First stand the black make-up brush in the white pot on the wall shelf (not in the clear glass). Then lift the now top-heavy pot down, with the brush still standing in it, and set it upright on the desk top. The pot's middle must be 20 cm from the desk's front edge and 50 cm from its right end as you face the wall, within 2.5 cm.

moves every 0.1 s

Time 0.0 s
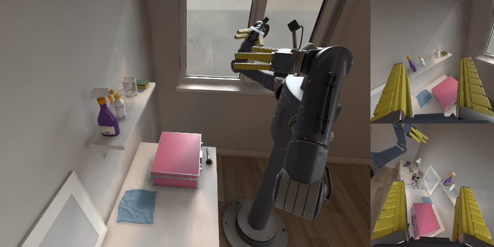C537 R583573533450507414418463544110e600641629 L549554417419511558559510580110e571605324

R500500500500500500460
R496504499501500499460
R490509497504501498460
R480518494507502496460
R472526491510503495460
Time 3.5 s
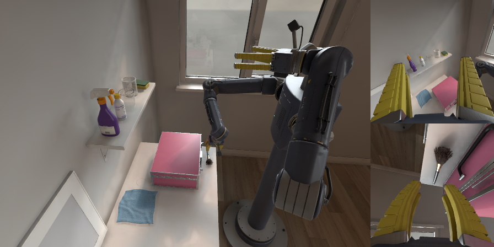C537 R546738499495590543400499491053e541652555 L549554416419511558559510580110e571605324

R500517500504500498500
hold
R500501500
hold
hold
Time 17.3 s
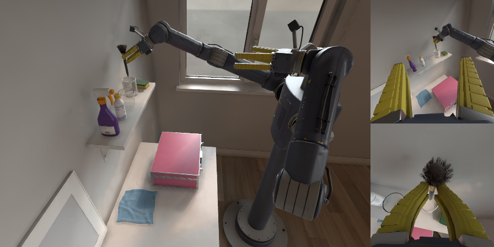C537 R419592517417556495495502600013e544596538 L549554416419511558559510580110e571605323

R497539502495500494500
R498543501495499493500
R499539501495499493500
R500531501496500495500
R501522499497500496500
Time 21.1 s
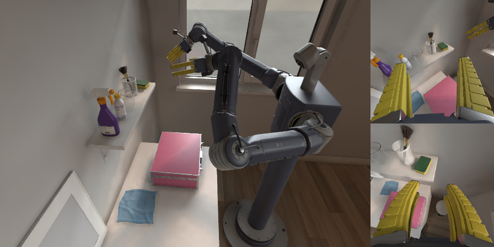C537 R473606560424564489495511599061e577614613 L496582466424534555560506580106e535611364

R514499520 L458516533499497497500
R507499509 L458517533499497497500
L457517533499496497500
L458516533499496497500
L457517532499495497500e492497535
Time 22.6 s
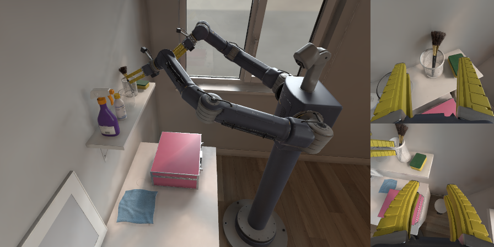C537 R478606568425565489496511599061e581614616 L429613512420550534539501592106e526610427

L489505505
L496501502
hold
hold
L496503501
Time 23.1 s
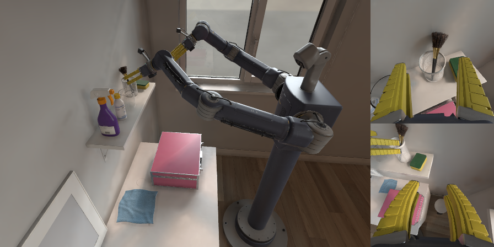C537 R478606568425565489495511599061e581614616 L426614514420550533538500593106e526611431

L492508502
L485517506
L480523508
L480528508
L484529506
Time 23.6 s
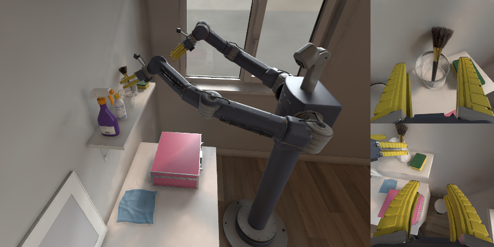C537 R478606568425565489496511599061e581614616 L419622516420550533538500593106e527616441

L489523504
L494515502
L498507501
L500502500
hold
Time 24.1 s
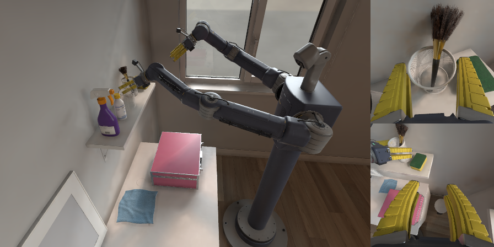C537 R478606568425565489495511599061e581614616 L415631517420550533538500593106e528620445

hold
L500500500500500500467
hold
hold
hold
hold
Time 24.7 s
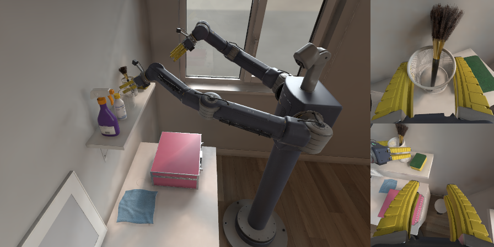C537 R478606568425565489495511599061e581614616 L415631517420550533538500593082e528620445

hold
hold
hold
L500498500500500500492
L501493499
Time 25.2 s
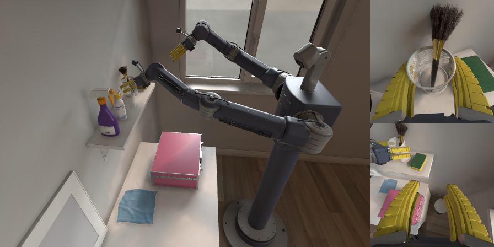C537 R478606568425565489495511599061e581614616 L415630517420550533538500593077e528620445

L504486498
L514483494
L524484490
L526490487
L521496490
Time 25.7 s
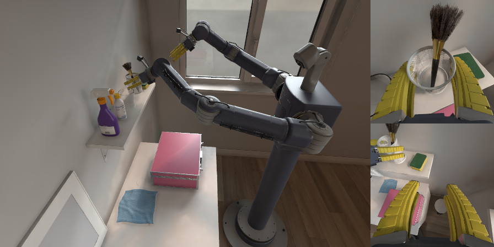C537 R478606567425565489495511599061e581614616 L424624514419549532537500593077e525616431

L513499495
L506500498
hold
hold
L501500499
L508500496
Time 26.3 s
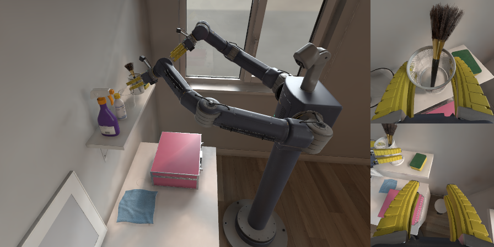C537 R478606568425565489495511599061e581614616 L427624513420550533538500593077e524616426

L516500491500501500500
L527500485500503500500
L536502479500504500500
L542505474500504500500
L545508470500506499500
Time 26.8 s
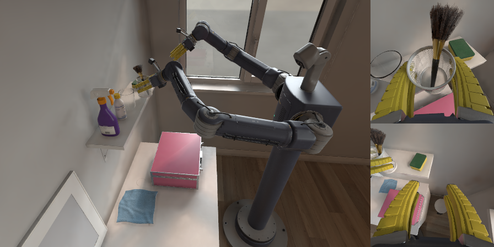C537 R478606568425565489495511599061e581614616 L442625504421549536541500591077e523617407

L544512467499508499500
L541516465499509499500
L537521463500510499500
L532525461500511499500
L527529459500512499500
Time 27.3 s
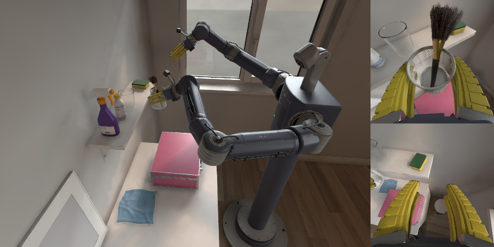C537 R478606568425565489495511599061e581614616 L462634486427549548555500584077e528624377

L524531459500512499500
L520534459500511499500
L518535459500511500500
L516537460500511500500
L515538460500511499500
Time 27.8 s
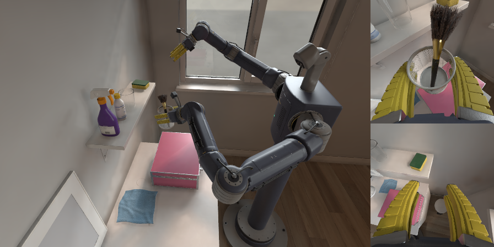C537 R478606568425565489495511599061e581614616 L473651466438550561570500571077e540639350

L514538460500511499500
L513539460500511500500
L513539462500510500500e533512464
L513541463500510500500e532509468
L513541464500511500500
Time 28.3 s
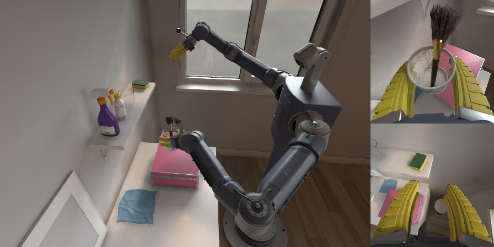C537 R478606568425565489495511599061e581614616 L481671446451550571582500557077e557648331

L513542464500511500500
L513543466500510499500
L514545468500510500500
L513546470500511500500
L513547472499510500500
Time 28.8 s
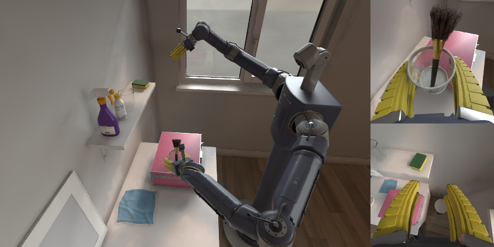C537 R478606568425565489495511599061e581614616 L488694429465550579591500540077e570656322

L512549474499508500500
L512550477500506500500
L511552480
L509553483
L508555486
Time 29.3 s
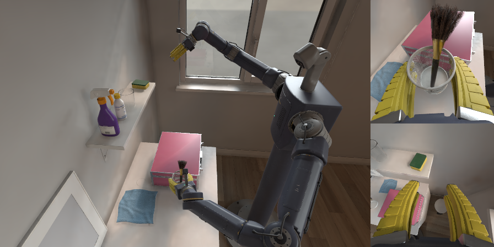C537 R478606568425565489495511599061e581614616 L494721417472550582595499532077e578668321

L506554489499500500500
L505552492
L504546494
L502536496
L501526497e500512507
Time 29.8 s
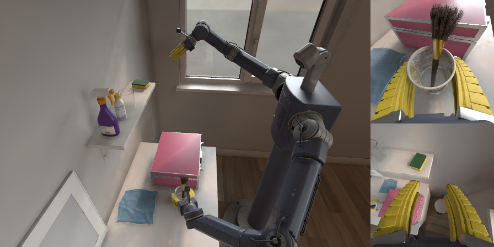C537 R478606568425565489495511599061e581614616 L496744413473550582595499532077e581681325

L501518499e499508505
L500513500e499506504
L500507500e499504503
Le500501501
hold
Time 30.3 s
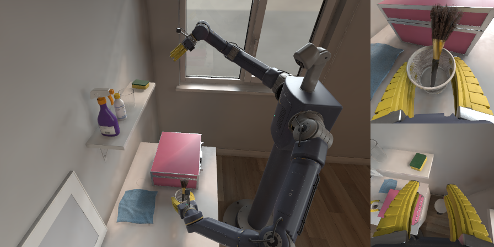C537 R478606568425565489495511599061e581614616 L496751413473550582595500532077e581684327

hold
L500501500500501500524
hold
L500501500500500501500
hold
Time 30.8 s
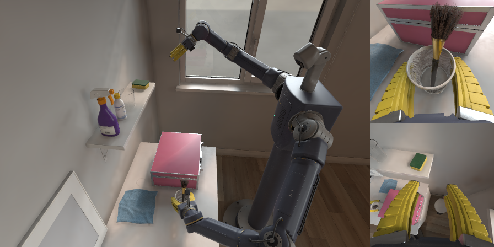C537 R478606568425565489495511599061e581614616 L496751413473550582595500532086e581684327

hold
hold
hold
hold
L501498497
L503495492
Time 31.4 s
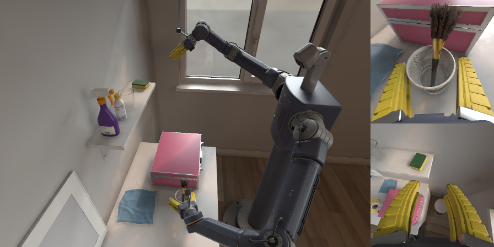C537 R478606568425565489495511599061e581614616 L496751413472550582595500532104e581684327

L506489482
L509481471
L510473464
L511467463
L511462467
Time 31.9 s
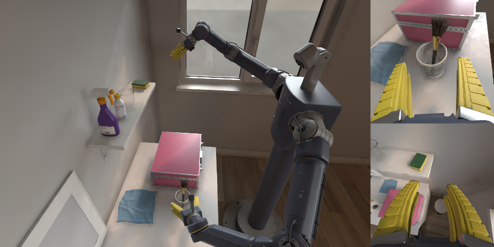C537 R478606568425565489495511599061e581614616 L501742400472550582595500532104e589674317

L509460472
L506465479
L504476487
L502487493
L501495497
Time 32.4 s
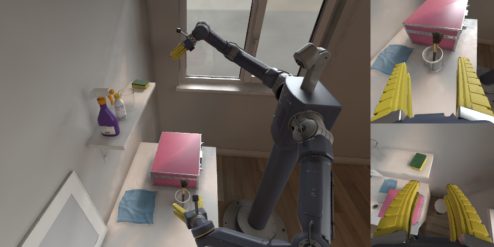C537 R478606568425565489495511599061e581614616 L505726388472550582595500532104e595663311

hold
hold
hold
hold
hold
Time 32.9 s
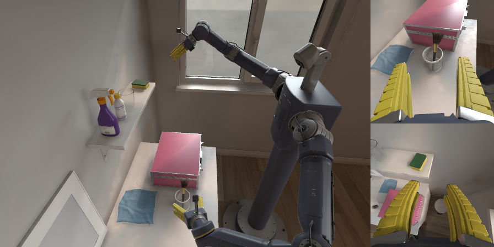C537 R478606568425565489495511599061e581614616 L505725388472550582595500532104e595663311

hold
hold
hold
hold
hold
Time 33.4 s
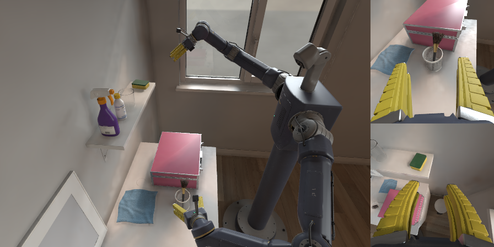C537 R478606568425565489495511599061e581614616 L505725388472550582595500532104e595663311

done
